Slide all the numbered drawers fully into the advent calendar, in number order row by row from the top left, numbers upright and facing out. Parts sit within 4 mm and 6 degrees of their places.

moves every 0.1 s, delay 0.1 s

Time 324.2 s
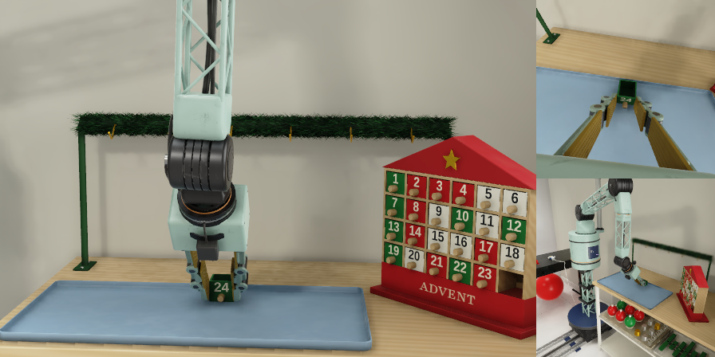C509 R478601607506574567600500492043e467420552

R500500500500500500490
R500500500500500500490
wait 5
R500494499
R500486497
R499475494
R501468492
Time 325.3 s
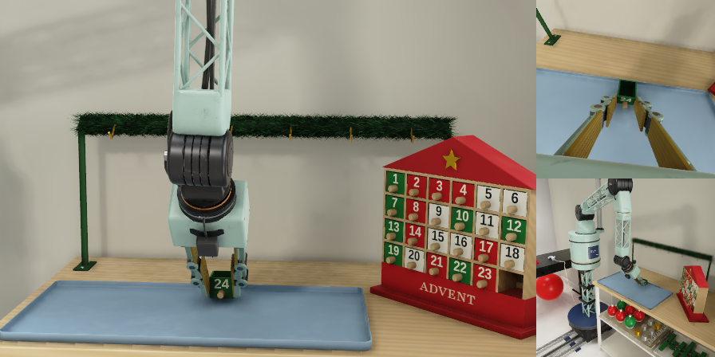C509 R478597606506574567600500491042e464414552

R508467489
R516471486501500501500
R529479481501503501500
R540487477502507500500
R546495476502510499500
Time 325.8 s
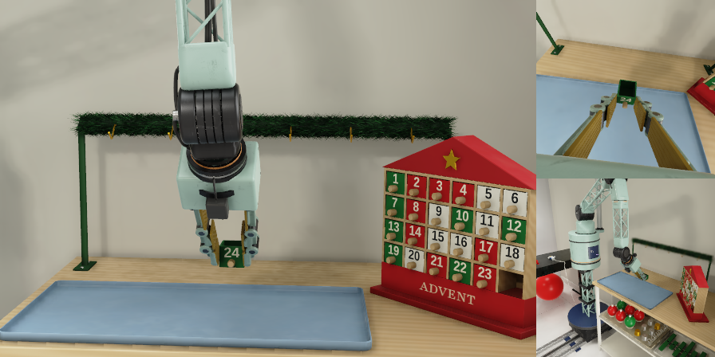C509 R487581598508575566599501488042e458403549

R548501476502513498500
R549504476502515497500
R549504476502516496500
R549504476502516496500
R549504476501517497500
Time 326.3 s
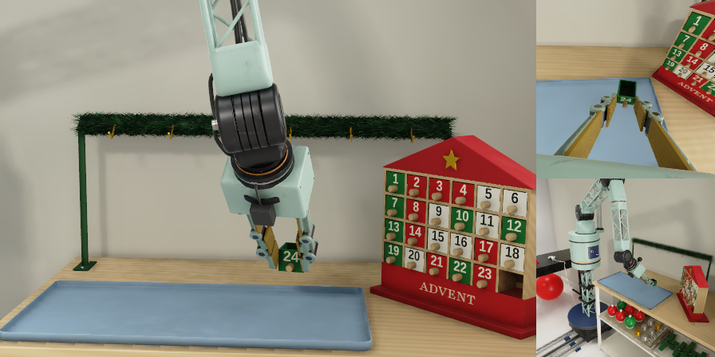C509 R512582585523572566594501466042e459410542

R549504476501516497500
R548504476501516497500
R549504476501516497500
R549504476501516496500
R548505477501516496500
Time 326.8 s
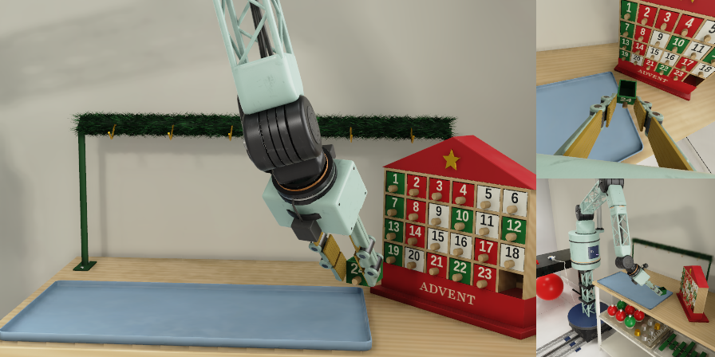C509 R538584571540569560582501443042e461418539

R549505477501517497500
R549504478500516497500
R550504481500514497500
R548504486500511497500
R543505492500508498500
